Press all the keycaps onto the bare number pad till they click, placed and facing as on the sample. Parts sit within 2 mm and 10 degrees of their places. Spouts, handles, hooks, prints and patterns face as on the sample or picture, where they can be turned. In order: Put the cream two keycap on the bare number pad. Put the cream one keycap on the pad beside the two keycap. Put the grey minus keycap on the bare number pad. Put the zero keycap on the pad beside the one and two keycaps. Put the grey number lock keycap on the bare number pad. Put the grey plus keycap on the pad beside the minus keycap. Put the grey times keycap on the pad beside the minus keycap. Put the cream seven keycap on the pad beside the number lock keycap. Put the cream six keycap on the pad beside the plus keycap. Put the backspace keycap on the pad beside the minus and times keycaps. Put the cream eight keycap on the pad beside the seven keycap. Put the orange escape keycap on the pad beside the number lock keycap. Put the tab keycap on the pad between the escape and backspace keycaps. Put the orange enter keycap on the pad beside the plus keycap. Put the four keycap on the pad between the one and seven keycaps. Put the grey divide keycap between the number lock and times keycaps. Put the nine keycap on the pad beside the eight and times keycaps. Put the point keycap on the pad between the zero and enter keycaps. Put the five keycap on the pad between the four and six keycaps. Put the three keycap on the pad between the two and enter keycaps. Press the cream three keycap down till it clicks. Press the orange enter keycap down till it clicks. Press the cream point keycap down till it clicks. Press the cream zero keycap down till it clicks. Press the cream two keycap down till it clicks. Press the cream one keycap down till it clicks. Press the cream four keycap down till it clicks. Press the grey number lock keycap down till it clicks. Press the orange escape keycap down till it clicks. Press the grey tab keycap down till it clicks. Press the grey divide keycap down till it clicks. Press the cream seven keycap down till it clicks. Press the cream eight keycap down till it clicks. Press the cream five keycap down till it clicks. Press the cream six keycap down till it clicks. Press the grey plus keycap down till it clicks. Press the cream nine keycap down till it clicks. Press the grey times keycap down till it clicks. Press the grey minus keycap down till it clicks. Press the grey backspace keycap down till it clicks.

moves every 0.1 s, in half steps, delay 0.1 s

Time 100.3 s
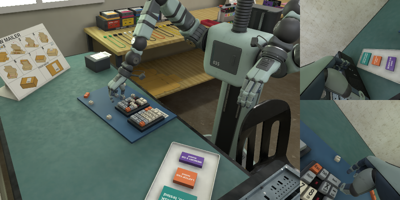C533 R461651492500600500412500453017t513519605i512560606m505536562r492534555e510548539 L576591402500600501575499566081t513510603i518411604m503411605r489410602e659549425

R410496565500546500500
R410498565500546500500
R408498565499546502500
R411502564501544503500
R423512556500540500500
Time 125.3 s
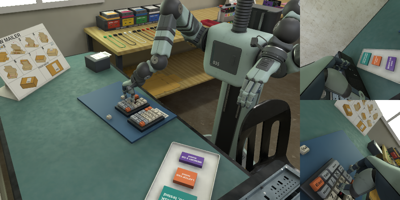C533 R480651493500600500432500574017t512518604i512561606m505536561r492534555e525552511 L576592402500600501575499566081t513510603i518411604m503411605r489410602e659549425

R474488559500488500500m500500501
R466500577500484500500
R467520575498486499500
R473538562500488500500
R483546538500492500500
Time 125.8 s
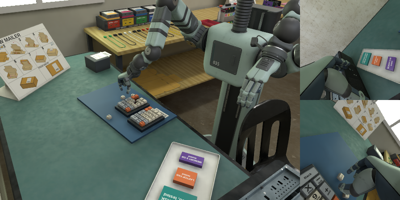C533 R472652509500600500424500565017t512519604i512561606m505536562r492534555e518549522 L576591403500600501575499566081t513510603i518411604m503411605r489410602e659549425

R493544516
R499526506
hold
hold
hold
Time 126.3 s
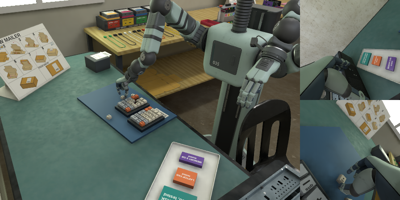C533 R471660513500600500423500564017t512519604i512561606m505536562r492534555e515553521 L576592402500600501575499566081t513510603i518411604m503411605r489410602e659549425

R502510501500498500500t500502500i500496499
R500520500t500505500i500493499
R500518500500498500500
Rt500505500i500495500
R501502503t500504500i500496500
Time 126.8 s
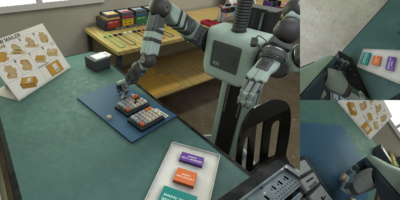C533 R471663513501600500422500562010t512523604i513555605m505536562r492534555e513555520 L576592402500600501575499566081t513510603i518411604m503411605r489410602e659549425

Rt500504500i500496500
Rt500501500i500499500
R501496503t500504499i500496499m500500499r500500499
R502480501500498500500m500500498r500500498
R504462500499492502500t500505499i501494499m500500497
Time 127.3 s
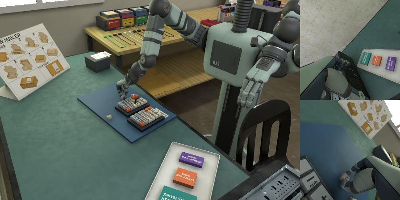C533 R471662513501600500422500562007t513525605i513553605m505536562r492534555e514554520 L576592402500600501575499566081t513510603i518411604m503411605r489410602e659549425

R516450494499472502500m500500497r499500498
R529446489500448500500r499500498
R540464485501424498500m500500498r500500498
R546488481501408498500
R549500478501402498500e489480565
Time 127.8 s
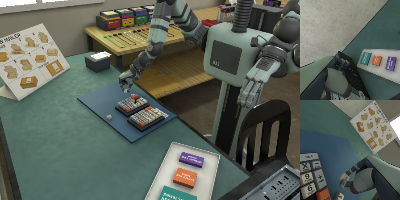C533 R478651509500600500402500519007t512525605i513552606m505537558r492534552e521541531 L576591402500600501575499566081t513510603i518411604m503411605r489410602e659549425

R550502476501404498500e473490586
R546502479500408500500
R541504481500416500500
R530504487500442500500
R518504495500468500500
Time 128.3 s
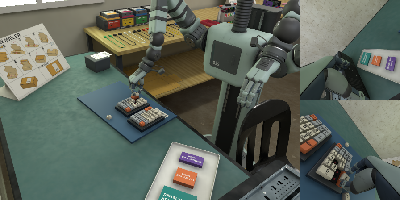C533 R490652503500600500420500440007t512525605i513552606m505537558r492534551e513542553 L576591403500600501575499566081t513510603i518411604m503411605r489410602e659549425

R508502497500486500500
hold
hold
hold
R499510502501502498500t501504499i500497499
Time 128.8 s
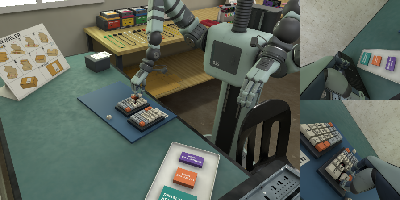C533 R492652502499600500426500433007t512525605i513552606m505537558r492534551e512543556 L576591402500600501575499566081t513510603i518411604m503411605r489410602e659549425

R500520500501504498500t500501500i500499500
R500516500t500499500i500501500
R500508500
R501504503t500499500i500501500
Rt500499500i500501500
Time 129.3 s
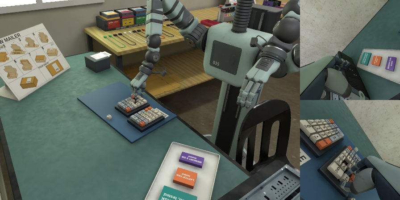C533 R491656502500600500425500434009t512523605i513554606m505537558r492534551e510545553 L576591402500600501575499566081t513510603i518411604m503411605r489410602e659549425

Rt500497500i500503500
R502496501t500494500i500507500m500500501r500500501
R502488501t500496500m500500502r500500503
R501478503i499504500m500500504
R496476514500490500500r500500503
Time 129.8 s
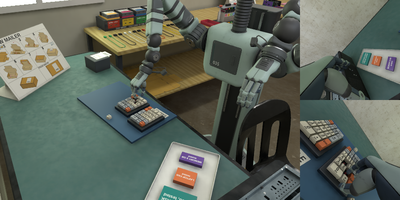C533 R491653502500600500425500434017t512519605i513560606m505536560r492534554e511544554 L576591402500600501575499566081t513510603i518411604m503411605r489410602e659549425

R489480526500476500500i500500499
R479490543498460499500m500500501
R473500556498448499500i500499500m500500501
R474514554498446499500
R479528543500454500500
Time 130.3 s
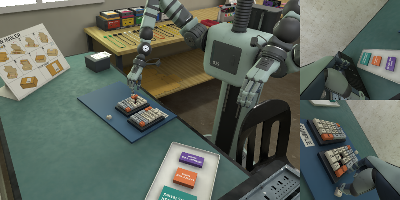C533 R485652514501600499454500411017t512518605i513560606m505536562r492534555e510551581 L576591403500600501575499566081t513510603i518411604m503411605r489410602e659549425

R488538527502472501500
R497540512502488501500
R500524504
R501506503
hold
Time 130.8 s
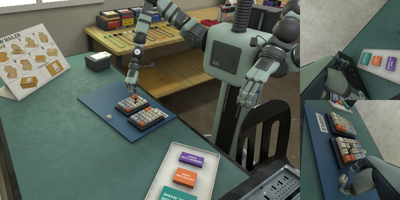C533 R483660517500600500467500406017t512518605i513560606m505536562r492534555e507558584 L576591403500600501575499566081t513510603i518411604m503411605r489410602e659549425

hold
hold
hold
R501498498
hold
hold
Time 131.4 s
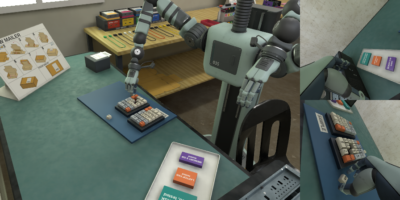C533 R483659517500600500466500406017t512518605i513560606m505536562r492534555e507557584 L576591403500600501575499566081t513510603i518411604m503411605r489410602e659549425

hold
R498498499500498500500
R495500498
R495508498500498500500
R500514500
R502512501
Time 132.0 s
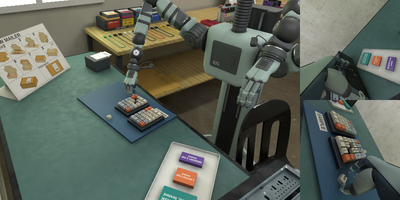C533 R482661517500600501468501405017t512518605i513560606m505536562r492534555e505559583 L576591403500600501575499566081t513510603i518411604m503411605r489410602e659549425

R502508501
hold
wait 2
R501502503t500505500i500495500
R501504503t500507500i500494500
Ri500493500
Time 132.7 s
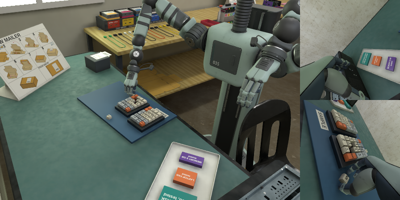C533 R482662516500600500468500405014t512521605i512558606m505536562r492534555e505560583 L576591403500600501575499566081t513510603i518411604m503411605r489410602e659549425

Rt501506499i501492499
R502506505t500506499i501491499
Rt500505500i501491499
Rt500500499i501495499
R502504505t501503499i502492498m500500499r500500499
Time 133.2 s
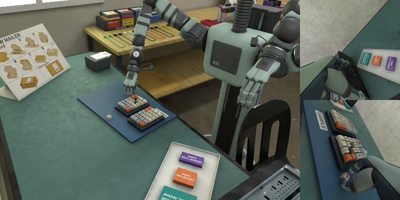C533 R482662516500600499468499405006t512527605i512555607m505536562r492534555e505560583 L576591402500600501575499566081t513510603i518411604m503411605r489410602e659549425

R502488505m500500498r500500497e507494505
R505468498500504500500t500506499i501491498m500500497
R508448473500518500500t500506499m500500497
R511444450502530501500r500500498
R514462428502544501500m500500498
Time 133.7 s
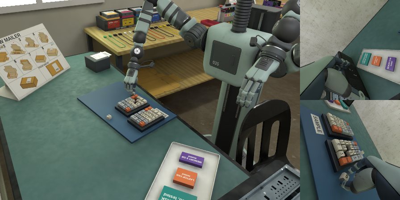C533 R483654512500600500459500409006t512526605i513553606m505536559r492534552e508552579 L576591403500600501575499566081t513510603i518411604m503411605r489410602e659549426

R518484414502552501500
R518498418499546502500
R515500437497536501500
R509502465498522499500
R505502489498510499500
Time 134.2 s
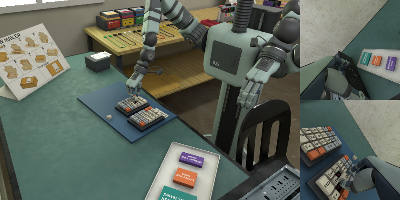C533 R487651492500600501428500431006t512526605i513553606m506537558r492534551e510545549 L576592402500600501575499566081t513510603i518411604m503411605r489410602e659549426

R500502500
hold
hold
hold
hold
